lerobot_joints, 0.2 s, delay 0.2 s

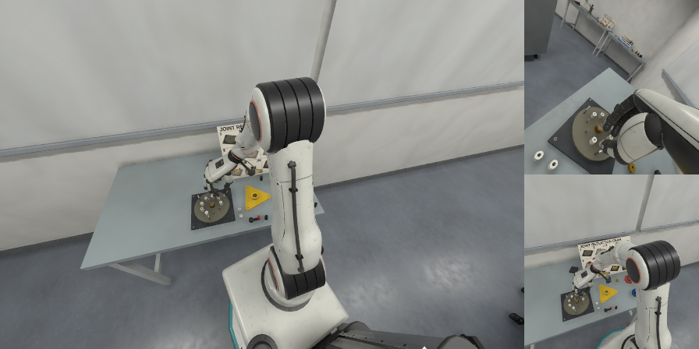R joints 10 19 120 -108 -65 69, 511 75 119, 2 8 -100, 18 98 8, 15, tips 21 48 177, 34 85 178, 9 84 177, -14 57 92, -30 56 82. Torso joints 542. Camera 10 120 804, 56 -30 -77, -47 -88 0
{"j1.pos": 10.2, "j2.pos": 18.9, "j3.pos": 120.4, "j4.pos": -108.3, "j5.pos": -64.5, "j6.pos": 69.5, "grip.pos": 11, "thumb_x.pos": 20.8, "thumb_y.pos": 48.5, "thumb_z.pos": 176.8, "index_x.pos": 33.9, "index_y.pos": 84.6, "index_z.pos": 178.2, "middle_x.pos": 8.6, "middle_y.pos": 84.3, "middle_z.pos": 177.5, "ring_x.pos": -13.8, "ring_y.pos": 56.9, "ring_z.pos": 92.3, "little_x.pos": -30.4, "little_y.pos": 56.2, "little_z.pos": 81.7, "t1.pos": 542.1}

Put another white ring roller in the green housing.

{"j1.pos": 17.9, "j2.pos": 16.7, "j3.pos": 130.7, "j4.pos": -109.3, "j5.pos": -63.2, "j6.pos": 58.5, "grip.pos": 11, "thumb_x.pos": 21.0, "thumb_y.pos": 48.3, "thumb_z.pos": 176.9, "index_x.pos": 33.9, "index_y.pos": 84.7, "index_z.pos": 178.2, "middle_x.pos": 8.6, "middle_y.pos": 83.7, "middle_z.pos": 177.4, "ring_x.pos": -13.7, "ring_y.pos": 57.1, "ring_z.pos": 93.4, "little_x.pos": -30.4, "little_y.pos": 56.0, "little_z.pos": 84.3, "t1.pos": 542.1}
